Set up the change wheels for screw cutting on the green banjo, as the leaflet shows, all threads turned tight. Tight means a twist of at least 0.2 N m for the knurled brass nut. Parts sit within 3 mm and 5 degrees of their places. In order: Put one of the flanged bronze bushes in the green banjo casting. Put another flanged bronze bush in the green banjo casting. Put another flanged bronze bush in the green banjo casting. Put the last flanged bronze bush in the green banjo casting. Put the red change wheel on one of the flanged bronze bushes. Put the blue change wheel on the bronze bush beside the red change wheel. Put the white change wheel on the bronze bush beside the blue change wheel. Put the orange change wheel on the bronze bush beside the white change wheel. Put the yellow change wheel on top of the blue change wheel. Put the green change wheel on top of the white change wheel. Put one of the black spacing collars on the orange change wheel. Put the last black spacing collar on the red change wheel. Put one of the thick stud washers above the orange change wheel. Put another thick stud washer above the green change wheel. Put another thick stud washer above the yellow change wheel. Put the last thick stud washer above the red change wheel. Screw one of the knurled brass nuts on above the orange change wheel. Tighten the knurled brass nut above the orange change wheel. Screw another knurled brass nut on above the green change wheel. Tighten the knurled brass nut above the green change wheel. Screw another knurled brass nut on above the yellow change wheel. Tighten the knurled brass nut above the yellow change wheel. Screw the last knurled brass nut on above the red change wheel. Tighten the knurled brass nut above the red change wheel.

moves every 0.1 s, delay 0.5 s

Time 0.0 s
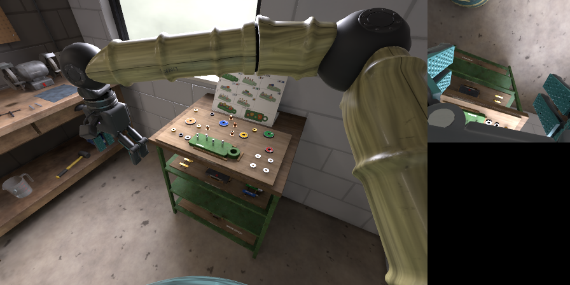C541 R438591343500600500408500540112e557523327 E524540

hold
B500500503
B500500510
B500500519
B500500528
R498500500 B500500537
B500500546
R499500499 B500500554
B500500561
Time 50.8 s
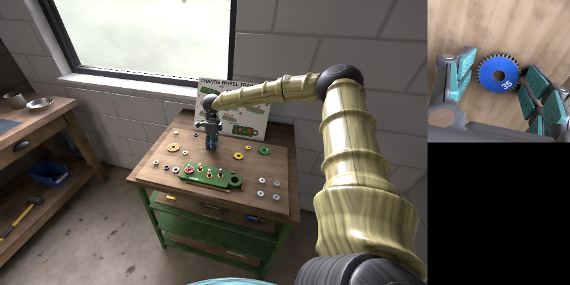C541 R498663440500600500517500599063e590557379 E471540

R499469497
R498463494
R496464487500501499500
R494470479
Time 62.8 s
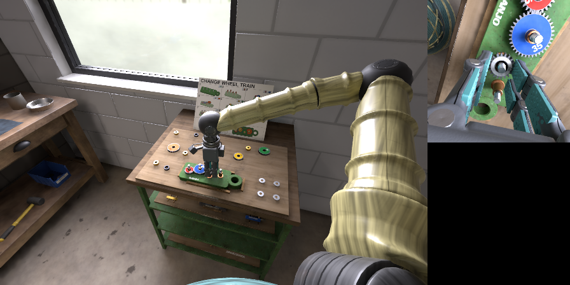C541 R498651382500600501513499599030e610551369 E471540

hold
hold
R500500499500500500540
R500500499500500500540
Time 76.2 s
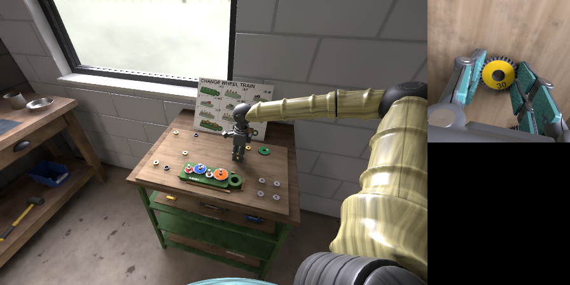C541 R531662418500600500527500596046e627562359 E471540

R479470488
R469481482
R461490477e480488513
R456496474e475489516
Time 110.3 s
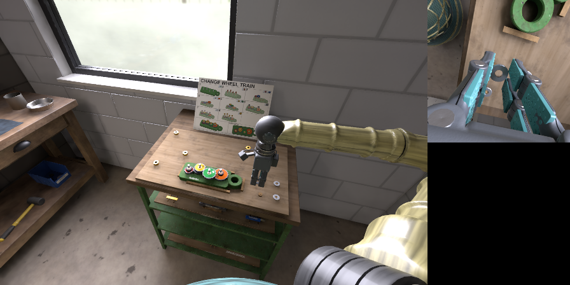C541 R539643367500600500527500596023e653578332 E471540

R462503518
R472508513
R484510508
R494506504
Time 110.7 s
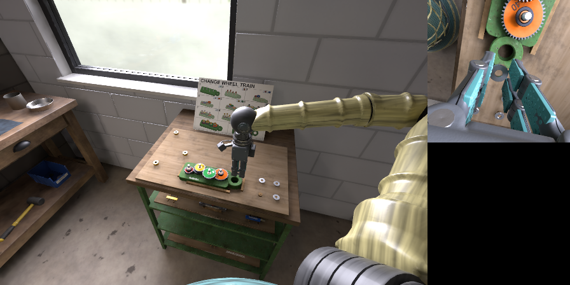C541 R518642377501600500527500596023e634557352 E471540

hold
hold
hold
R500503499
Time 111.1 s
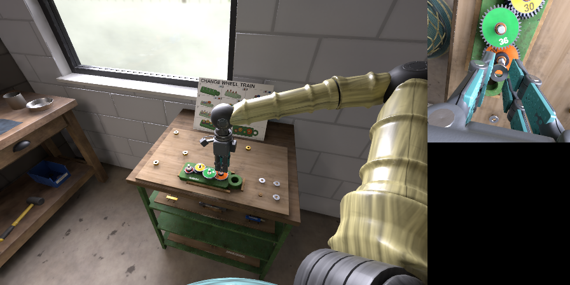C541 R508644382501600500527500596023e620550361 E471540

R500506499
R500508500
R500509500
R500510499
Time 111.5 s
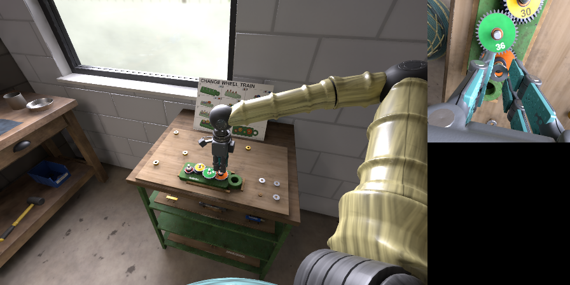C541 R507645383500600501527499596023e620550362 E471540

R499510500
R499506500
hold
hold
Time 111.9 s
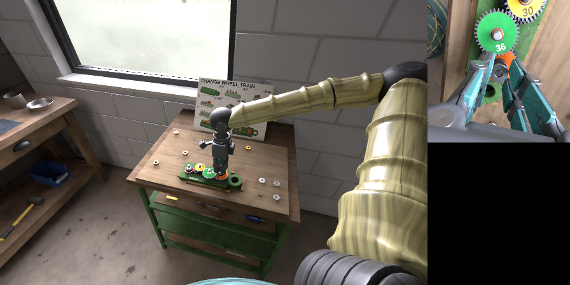C541 R508649383500600500527500596023e619551362 E471540

hold
R500500500500500500515
hold
hold
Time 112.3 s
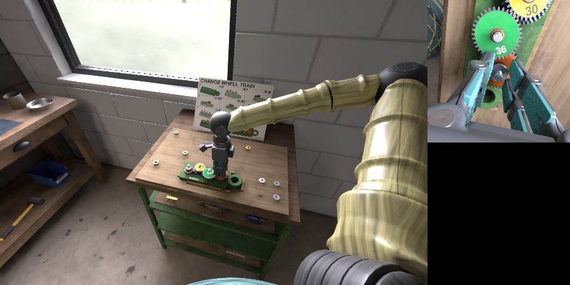C541 R508651383500600501527499596023e618551363 E471540

R499499499
R499493499
R500483499
R505477499
R512477498
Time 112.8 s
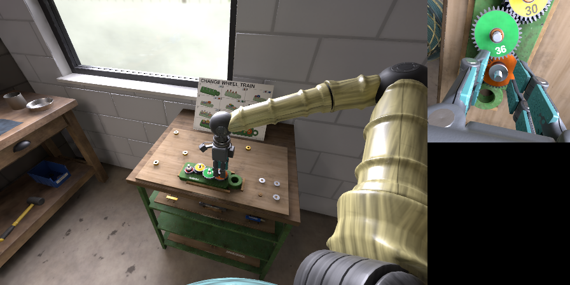C541 R508651383500600501527499596038e618551363 E471540

R524484497
R536493497
R544498497
R549500495
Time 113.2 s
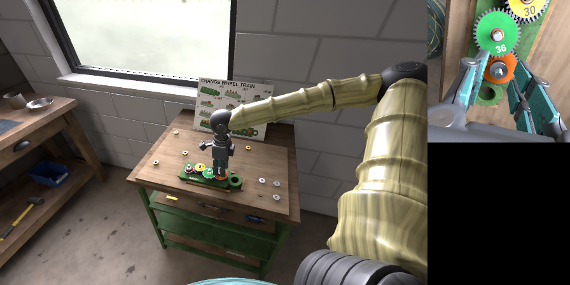C541 R508646383500600501527499596038e621550361 E471540

R550501495
R549502495
R545508495
R538517496
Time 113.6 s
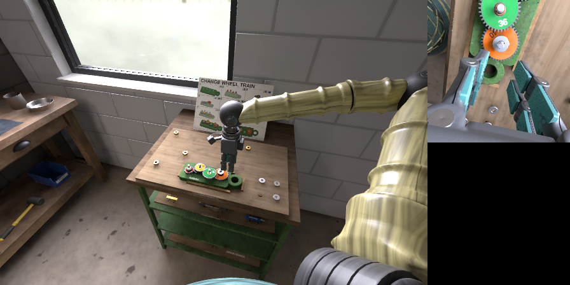C541 R523641382500600501527500596038e636558350 E471540

R527524498
R515528499
R506523499
R502511499
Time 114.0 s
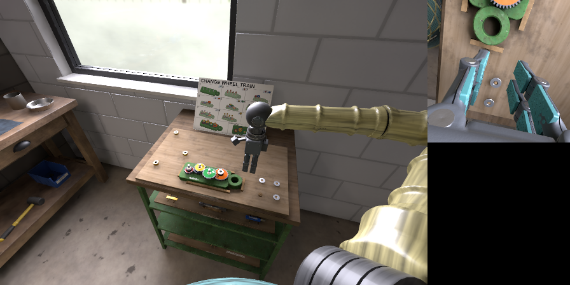C541 R542641380499600501527500596038e655579331 E471540

hold
hold
hold
R499508500
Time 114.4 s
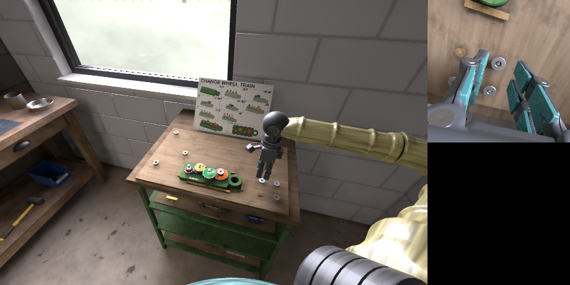C541 R552652379500600500527500596038e659588323 E471540

R499516500
R500517500
R500514500
R500507499
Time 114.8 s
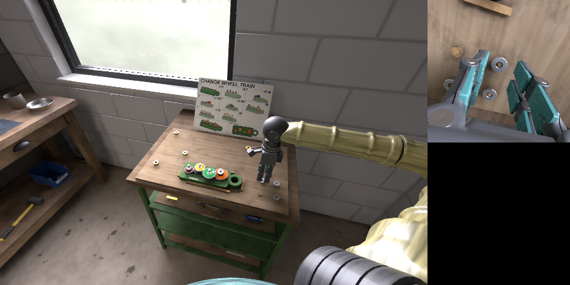C541 R553654379500600500527499596038e659588323 E471540

hold
R499499500
hold
hold
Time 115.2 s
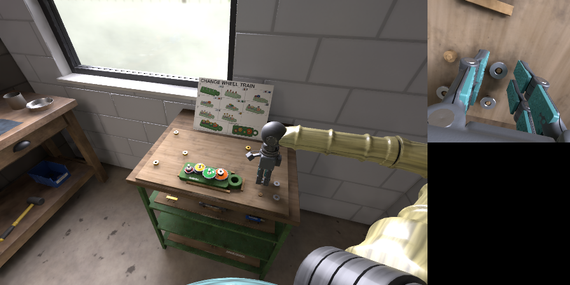C541 R553661379500600500527500596038e658587324 E471540

hold
R499500499500500500479
hold
hold
R500499500
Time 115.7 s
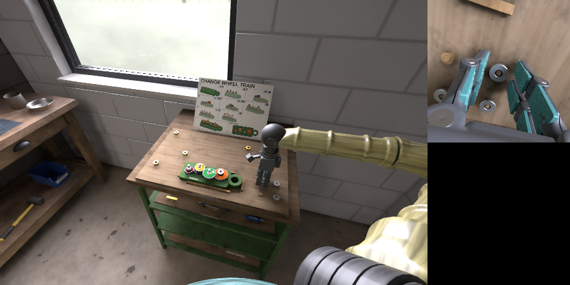C541 R553661379500600500527500596038e658587324 E471540

hold
hold
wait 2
R499495499
R499486499
